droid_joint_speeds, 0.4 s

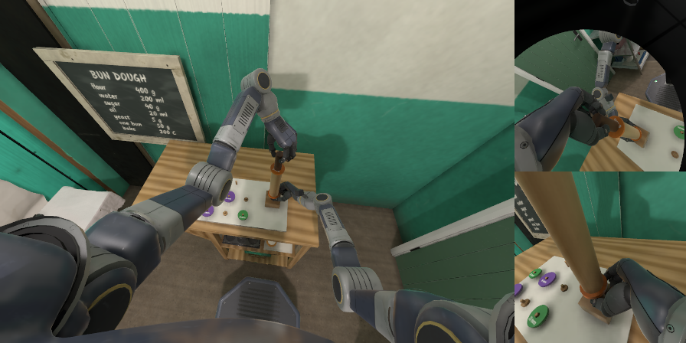R joints 2 21 -9 42 74 -44 -36, 529 -12 74, -14 73 -67, 98 18 0, 11, tips 16 30 124, 16 65 125, 6 45 62, -10 43 56, -22 42 51. L joints -11 62 -6 48 45 -116 -92, 524 -4 357, -1 0 -100, 55 84 0, 20, tips 16 -29 124, 21 -62 125, 4 -66 126, -12 -59 122, -27 -61 109. Torso joints 768. Base. Head 8 54. Camera 108 9 840, 58 8 -81, 14 -99 0

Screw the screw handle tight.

[0.00, 0.00, 0.00, 0.00, 0.00, 0.00, 0.00, 1.00, 0.000, 0.000, 0.000, 0.000, 0.000, 0.000, 0.000, 0.000, 0.000, 0.000, 0.000, 0.000, 0.000, 0.000, 0.000, 0.00, -0.12, 0.07, 0.24, -0.04, 0.08, 0.31, 0.69, 0.001, 0.021, 0.002, -0.001, -0.017, 0.001, 0.000, -0.014, 0.002, 0.000, -0.014, 0.000, 0.000, -0.014, 0.000, 0.000, 0.000, 0.000, 0.000, 0.00, 0.00]
